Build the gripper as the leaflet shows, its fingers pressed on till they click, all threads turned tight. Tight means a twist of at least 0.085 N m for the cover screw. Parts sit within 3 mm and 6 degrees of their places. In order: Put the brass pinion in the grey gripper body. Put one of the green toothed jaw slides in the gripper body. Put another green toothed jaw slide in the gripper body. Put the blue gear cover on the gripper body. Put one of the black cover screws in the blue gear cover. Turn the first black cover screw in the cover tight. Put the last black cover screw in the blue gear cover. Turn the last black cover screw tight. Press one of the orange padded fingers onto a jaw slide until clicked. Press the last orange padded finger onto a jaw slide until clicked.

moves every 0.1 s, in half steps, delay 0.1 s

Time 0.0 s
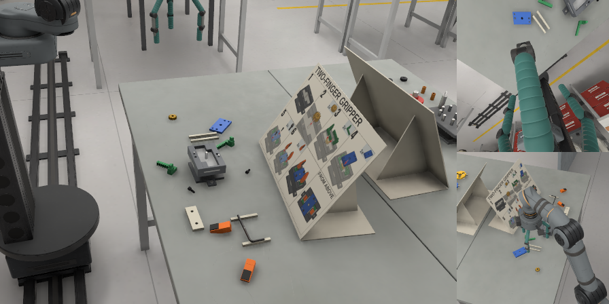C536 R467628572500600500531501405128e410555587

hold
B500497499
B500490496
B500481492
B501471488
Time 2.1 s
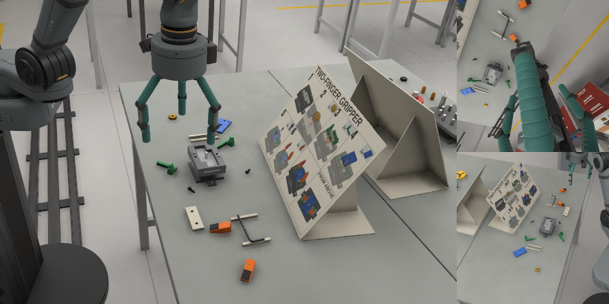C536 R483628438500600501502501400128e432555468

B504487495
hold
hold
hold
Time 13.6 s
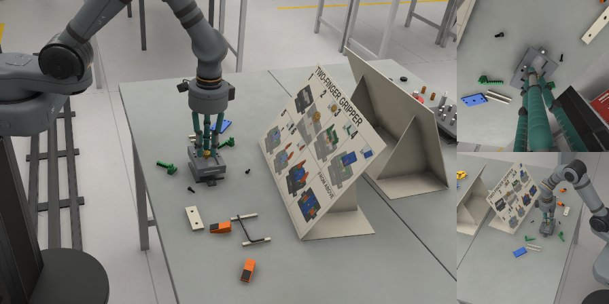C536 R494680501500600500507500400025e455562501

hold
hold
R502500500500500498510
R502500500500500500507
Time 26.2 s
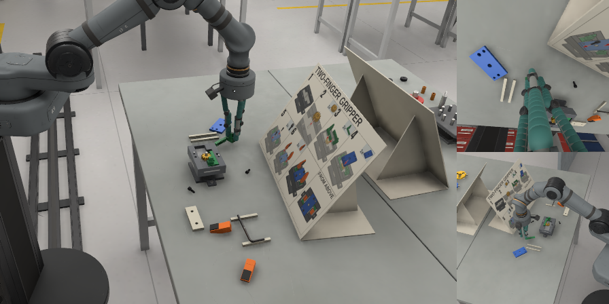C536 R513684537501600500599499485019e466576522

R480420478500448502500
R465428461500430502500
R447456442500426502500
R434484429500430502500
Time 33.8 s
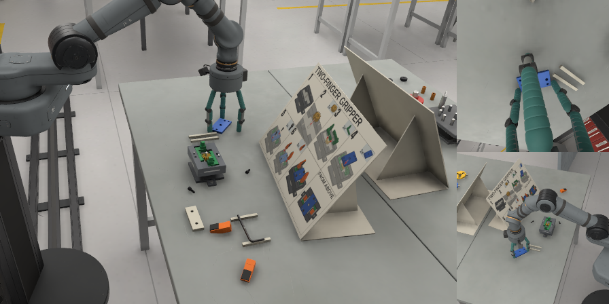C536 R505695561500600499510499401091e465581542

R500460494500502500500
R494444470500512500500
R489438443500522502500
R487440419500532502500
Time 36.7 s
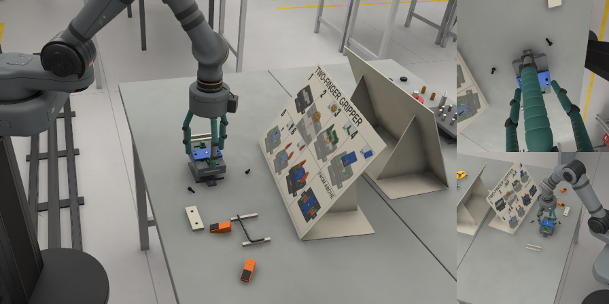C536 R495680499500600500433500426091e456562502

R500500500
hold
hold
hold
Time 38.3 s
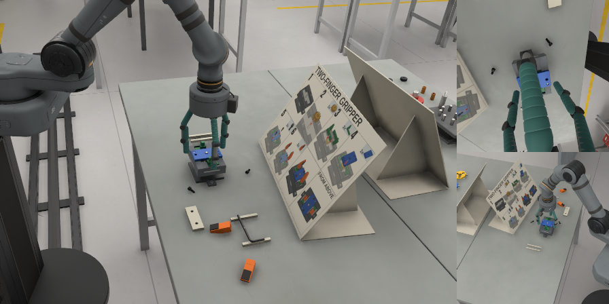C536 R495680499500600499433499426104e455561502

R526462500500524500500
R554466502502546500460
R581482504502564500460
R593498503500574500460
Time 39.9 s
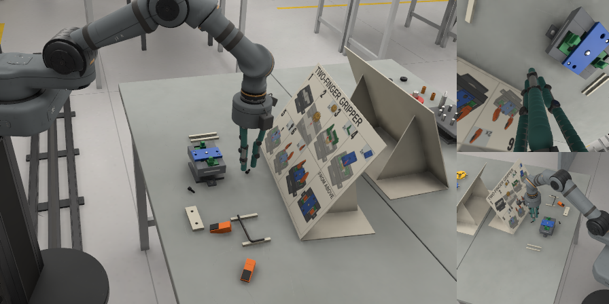C536 R522688500500600500400500494022e472582504

R504538502500496500500
R500530502
R500516500
hold
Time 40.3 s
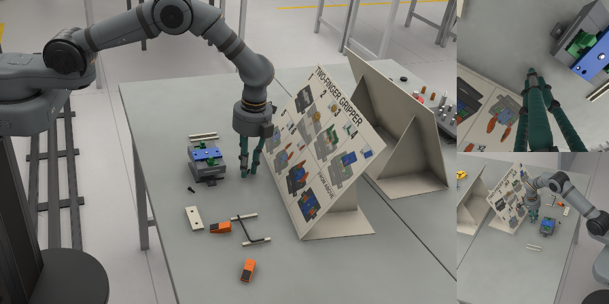C536 R522694500499600500400499492022e474586504

hold
R500500500500500500488
hold
hold
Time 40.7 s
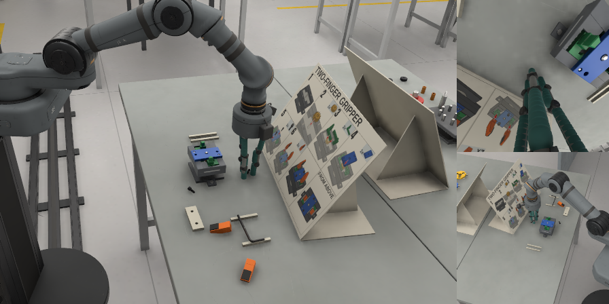C536 R522694500499600500400499492015e474586504

hold
hold
hold
R500500500500500500496
hold
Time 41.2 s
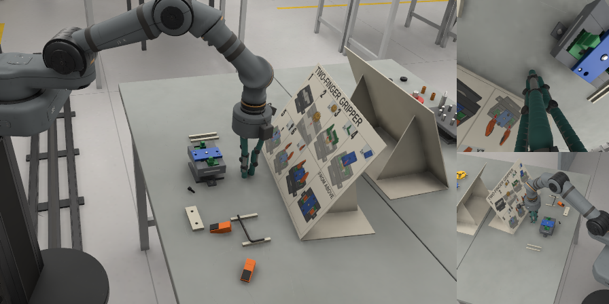C536 R522694500499600500400499492013e474586504

hold
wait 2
R500478500
R498454498498496498500
R491428493490486497500
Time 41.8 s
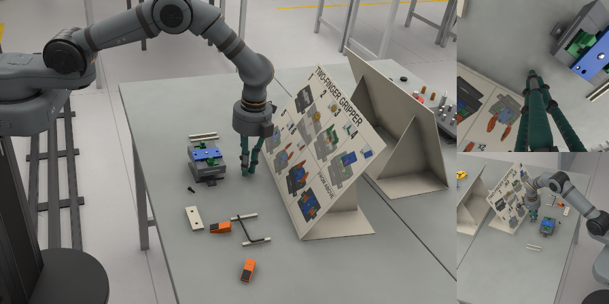C536 R522690500500600499400500491013e473583504

R483412487478472496500
R466410473460452497500
R446424456444436498500
R431454443438436503500
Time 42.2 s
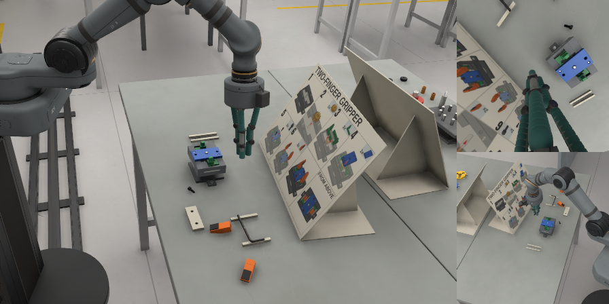C536 R513671492511595470412495454013e460566512

R423482438441442509500
R436508447451454510500
R453528464465468509500
R475542484480484506500
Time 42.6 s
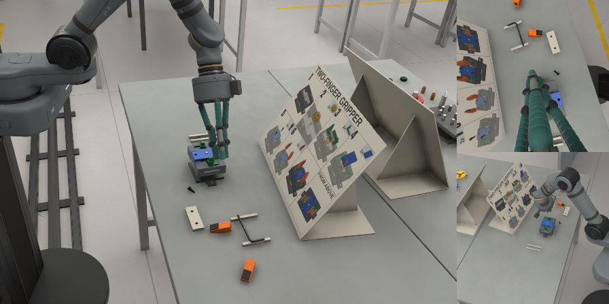C536 R501672483518584448429475435013e454562519

R492546497492494503500
R496534506
R495516512504500502500
R493504513517500507500
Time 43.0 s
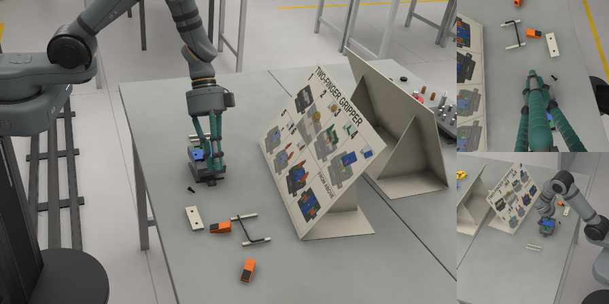C536 R500679484518582446431472434013e458566521

R493500507531500512500
R496500500541500515500
R500500502543500515500
R502500504543500513500
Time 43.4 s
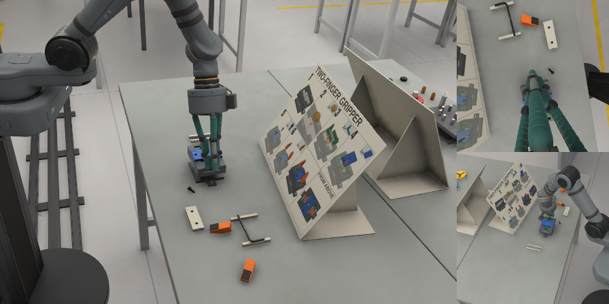C536 R499679485508596472433485428013e456562510

R500498504543500513500
R498494504539500511500
R498490506535498509500
R500484506523498506500
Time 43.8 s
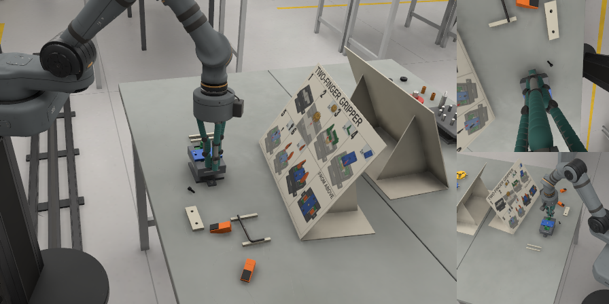C536 R499678485501600495433497425013e456563496

R500476502
R486474505
R469476511
R458488525
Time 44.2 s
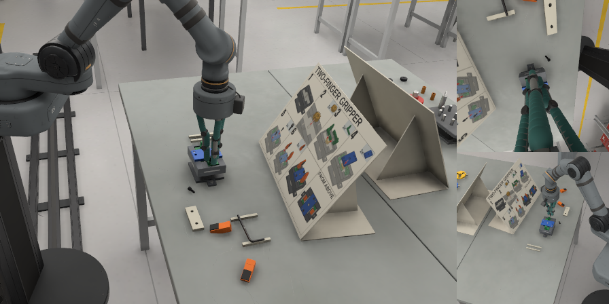C536 R495672487501600499434500425012e451559495

R457502540502500502500
R465510543
R475510534
R485506519
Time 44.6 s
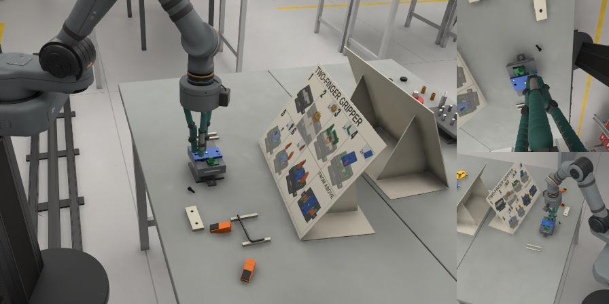C536 R488673495500600500434500425012e448556500

hold
hold
hold
R500494500490500495500
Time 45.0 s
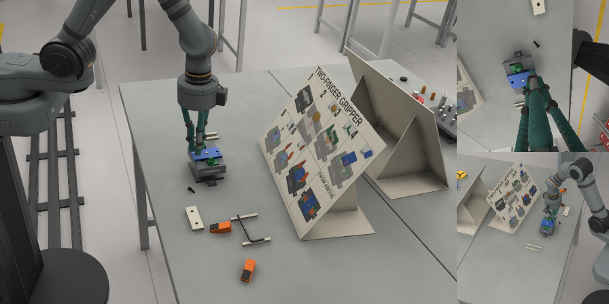C536 R488674496500600500434500425012e448556500

R498490502479500488500
R498496504475500486500
R498504504479500490500
R500504502488500495500
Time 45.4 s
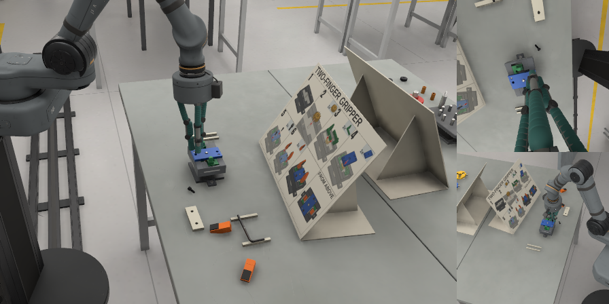C536 R487673496508599486434495425012e444554508

hold
R500500500
hold
hold
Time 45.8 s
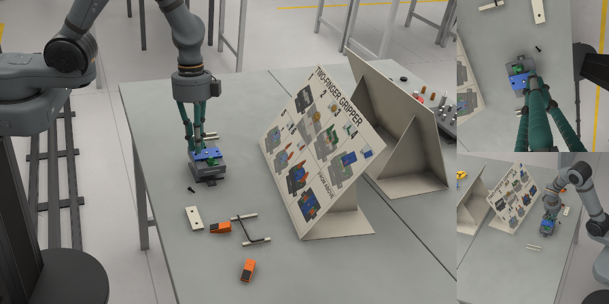C536 R487673496509598484434494426012e444554510

R498502504500500498500
R496506506
R496508506
R498508504
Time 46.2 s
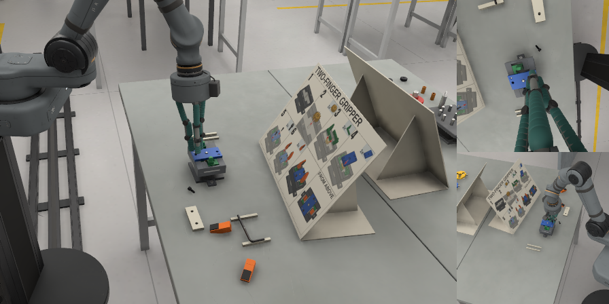C536 R487674497510598483433494426012e444554510

R498510502
R498512500
R500512500
R500510500
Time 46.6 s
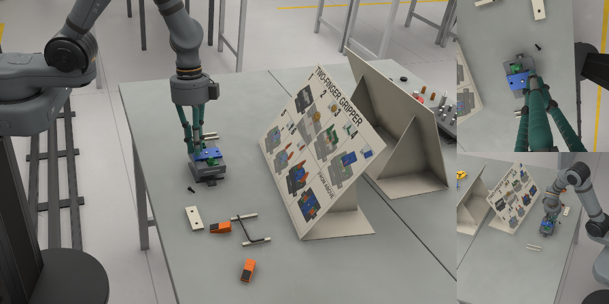C536 R487677497510598484433494426012e446555511

R500510500
R500510500
R498506500
R500500500
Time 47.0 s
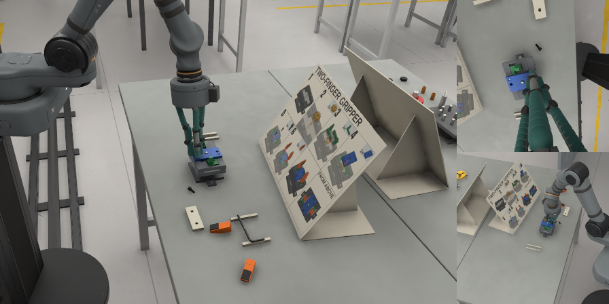C536 R487678497510598483433494426012e447556511

hold
hold
hold
hold
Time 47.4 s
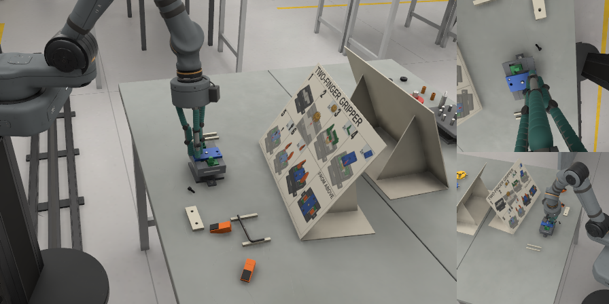C536 R487678497510598484433494426012e447556511

hold
R498500500500500500510
R498500500500500500509
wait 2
R500500500506500504500
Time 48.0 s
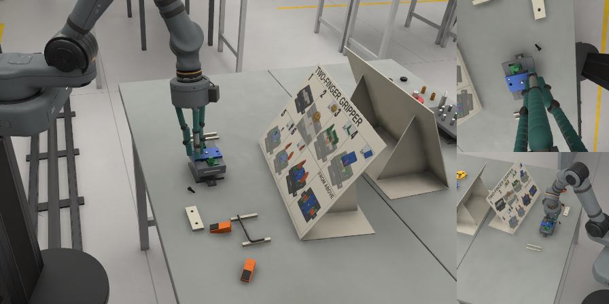C536 R487678497510598483433494426022e447556511

R500502504519500511500
R498502506525502514500
R500502506521500512500
R500502506513478509500
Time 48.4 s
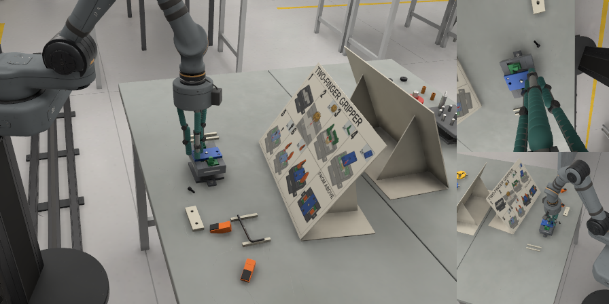C536 R486678498502600495433498426022e449557504

R500500506506440504500
R500500502502412500500
R500500498500402500500
R500500498500400502500
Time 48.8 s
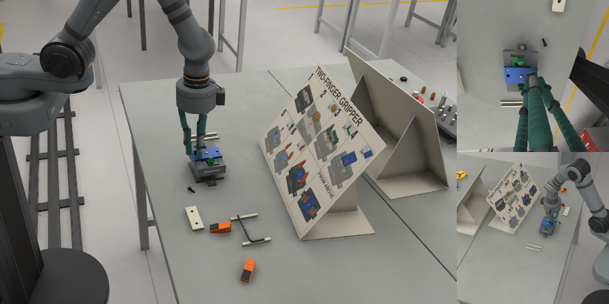C536 R487678499500600499475499403022e449558501

R500500500500402502500
R500500500500402500500
R500500500500402500500
R500500500500402500500
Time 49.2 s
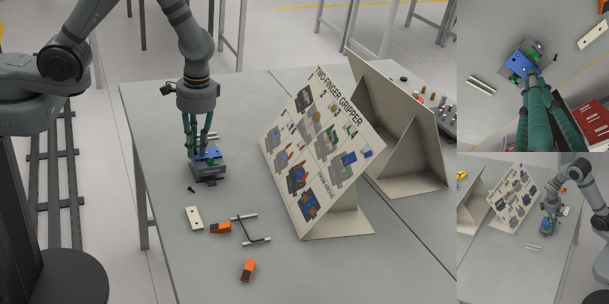C536 R486678499500600499547499412021e449558499

R500500500500402500500
R500500500500402500500
R500500500500404500500
R500500500500424500500
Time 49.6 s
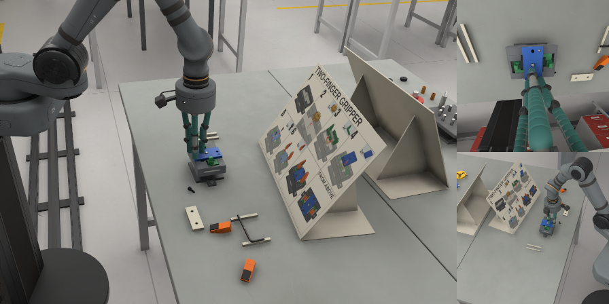C536 R487678499501600500594499466021e448558497

R500500500500464502500
hold
R500500500500500500500
R500500500500500498479
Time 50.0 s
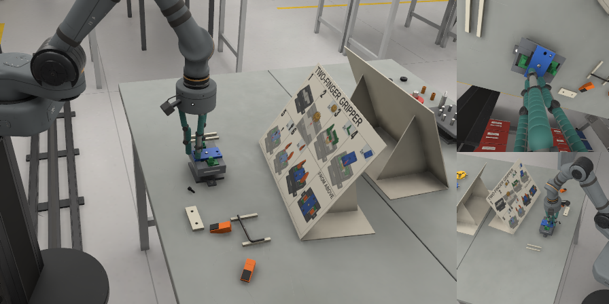C536 R487678499500600500600500491022e449558496

R500500500
hold
hold
hold
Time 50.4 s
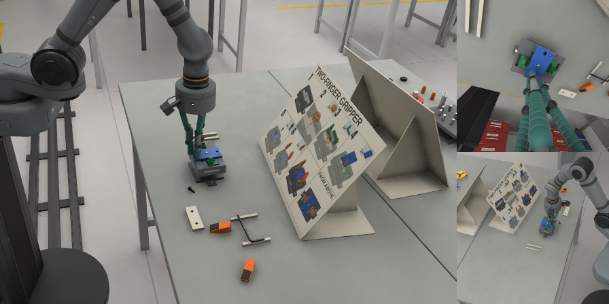C536 R487678499501600500600499491009e448558496

hold
R500500500500526500500
R500500500500568500500
R500500500500598500500
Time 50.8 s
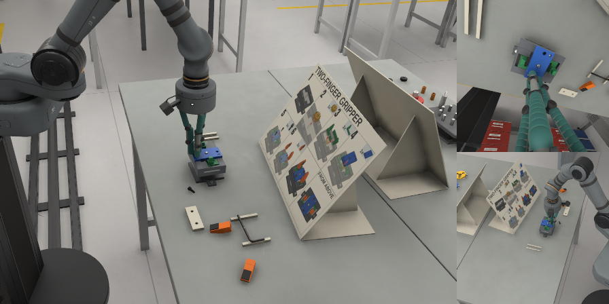C536 R487678499500600500595499468009e449558497

R500500500502608500500
R500500500502610500500
R500500500502610500500
R500500500500610500500
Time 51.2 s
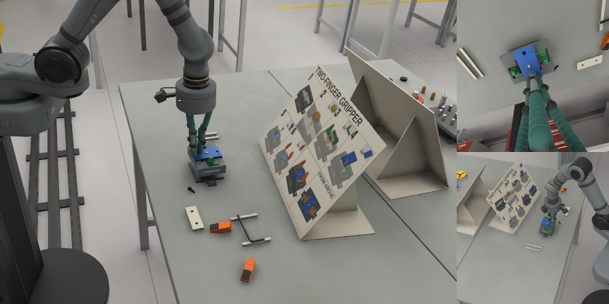C536 R487678499500600500550500414009e449558499

R500500500500608500500
R500500500500608500500
R500500500502610500500
R500500500502610498500
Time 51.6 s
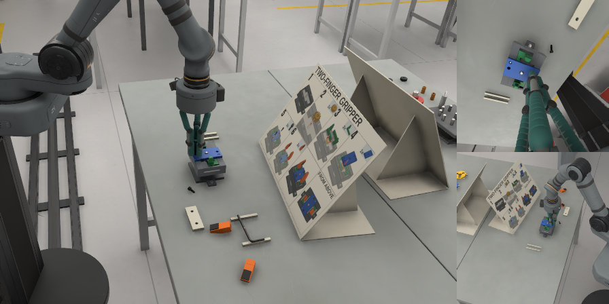C536 R487678499500600500471500404009e450558501

R500500500500608498500
R500500500500608500500
R500500500500608500500
R500500500500610500500
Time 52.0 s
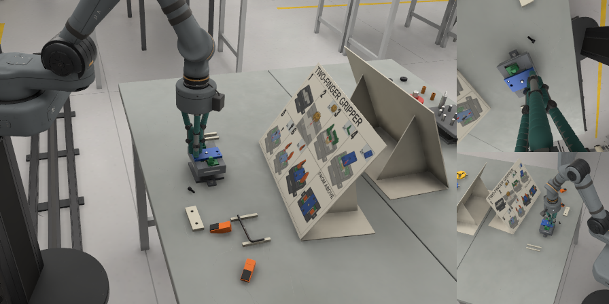C536 R487678499500600500406500465009e450558503

R500500500500608500500
R500500500500608500500
R500500500500610500500
R500500500500610500500
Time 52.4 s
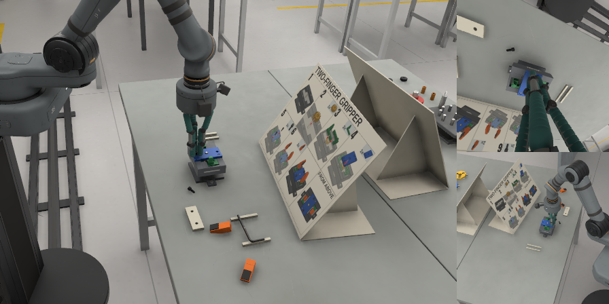C536 R487678499500600500406500535009e450558506

R500498500500608500500
R500498500500584500500
R500498500500542498500
R500498500500486498510
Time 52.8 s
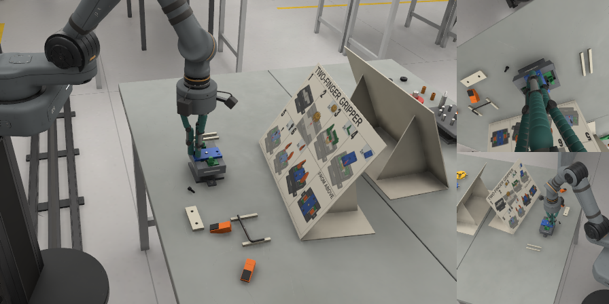C536 R487678499500600500449500586009e449559507

R500498500500432500507
R500500500500400502500
R500502498500390500500
R500500500500390500500
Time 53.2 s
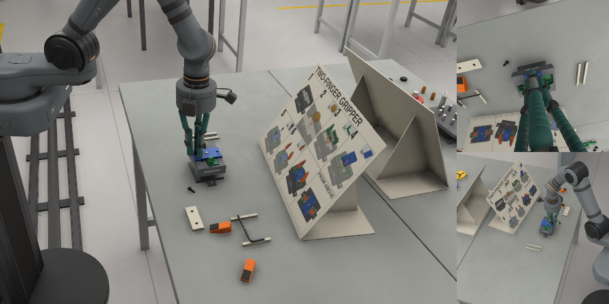C536 R487678499500600500413500549016e450558506

R500498500500390500500
R500500500500388500500
R500502500500390500500
R500500500500390500500
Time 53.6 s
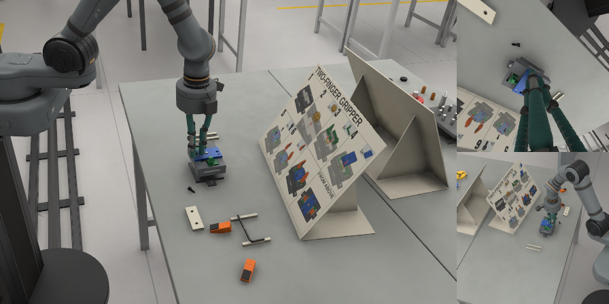C536 R487678499500600500405500469016e450558504

R500500500500390500500
R500500500500390500500
R500500500500390502500
R500500500500390502500
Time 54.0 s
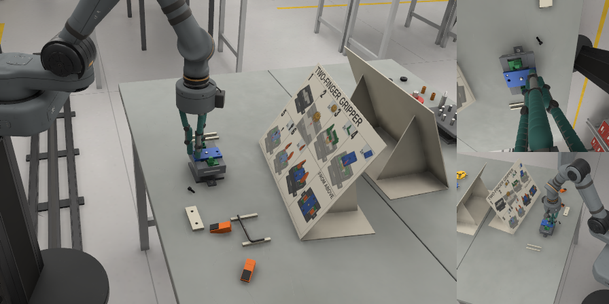C536 R487678499500600500469500405016e450558501

R500500500500390500500
R500500500500390500500
R500500500500390500500
R500500500500390500500
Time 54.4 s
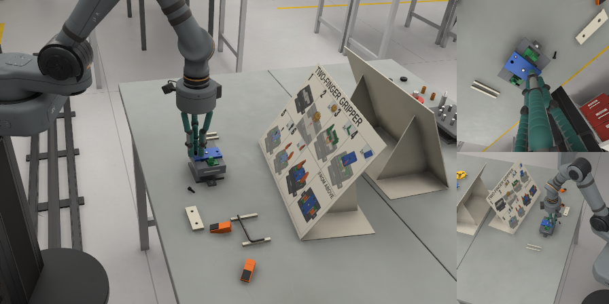C536 R487678499500600500548500413016e449558499

R500500500500390500500
R500500500500390500500
R500500500500390500500
R500500500500390500500
